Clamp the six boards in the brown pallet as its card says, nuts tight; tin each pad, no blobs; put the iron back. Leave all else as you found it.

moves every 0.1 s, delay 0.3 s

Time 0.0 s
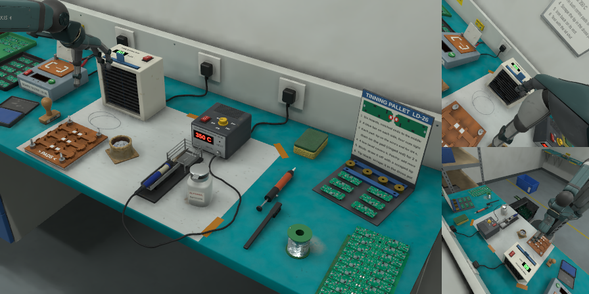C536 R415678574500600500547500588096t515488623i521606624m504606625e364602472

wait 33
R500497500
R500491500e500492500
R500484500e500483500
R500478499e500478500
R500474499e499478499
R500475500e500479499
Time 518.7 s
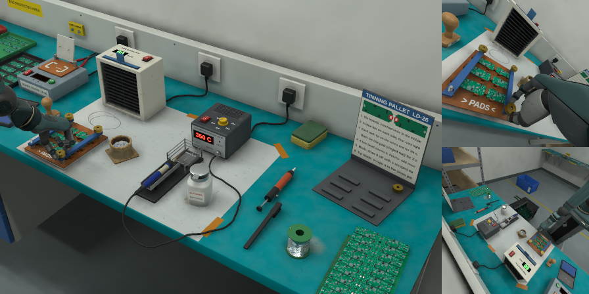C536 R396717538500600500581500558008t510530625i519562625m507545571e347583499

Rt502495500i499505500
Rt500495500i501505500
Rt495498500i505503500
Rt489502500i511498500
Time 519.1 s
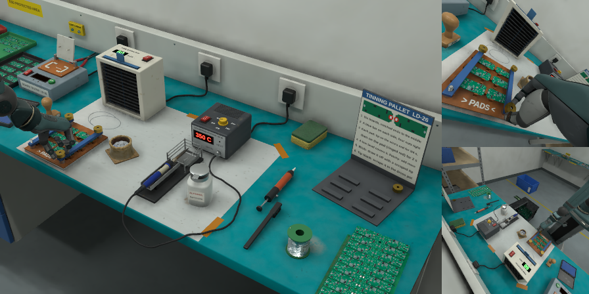C536 R396717538500600500581500558012t515528625i515565625m507545571e347583499

Rt486506500i514494500
Rt489508499i511492499
Rt496508499i504492499
Rt503509499i497491498
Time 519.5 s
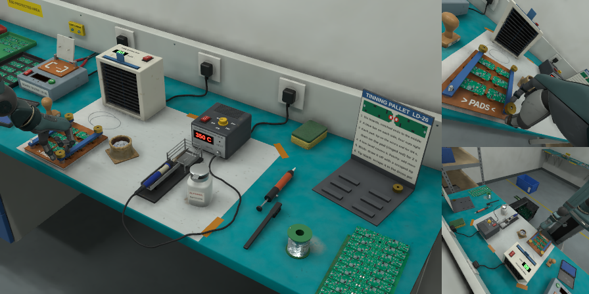C536 R396717538500600500581500558013t505527625i526566626m507545571e347583499

Rt507510499i494490498
Rt508506500i495493498
Ri496494498
Rt508504500i496495498
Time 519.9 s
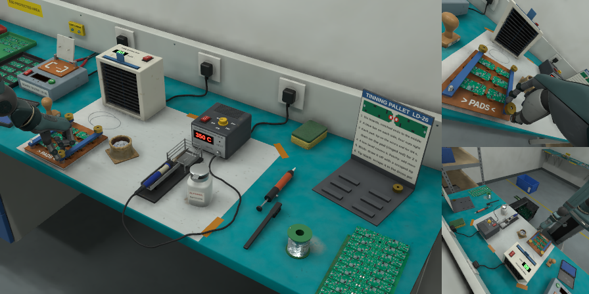C536 R396717538500600500581500558001t502535624i529558625m507545571e347583499

Rt509504499i495495498
Rt510504498i494495497
Rt510505498i493494497
Rt511506498i494494497
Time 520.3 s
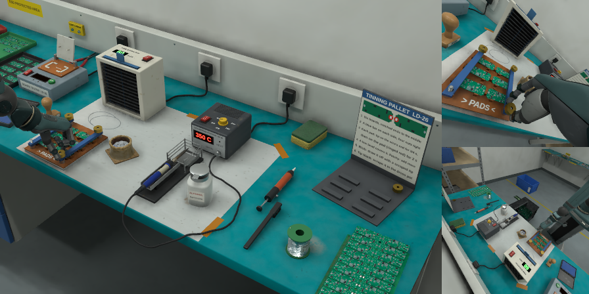C536 R396717538500600500581500558003t504534625i526560625m507545571e347583499

Rt510508498i495493498
Rt509509498i497492498
Rt505499500i497501500
Rt503497500i498503500
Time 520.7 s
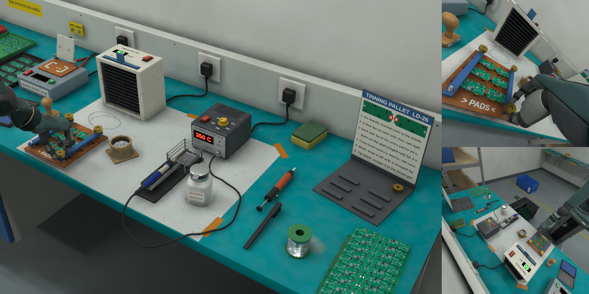C536 R396717538500600500581500558009t511530625i518563625m507545571e347583499

Rt502495500i499504500
Rt498497500i503503500
Rt491500500i509500500
Rt486504500i513496500
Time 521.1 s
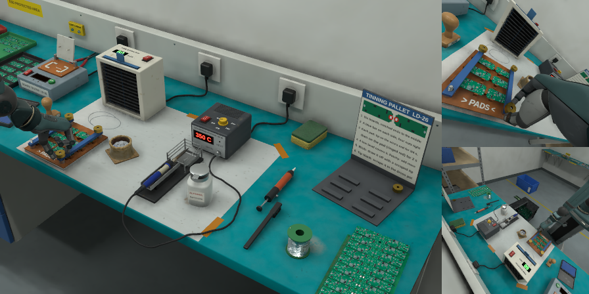C536 R396717538500600500581500558014t515527625i515566625m507545571e347583499

Rt486507499i513493499
Rt493508499i507493499
Rt501509500i500492499
Rt506510499i495490498
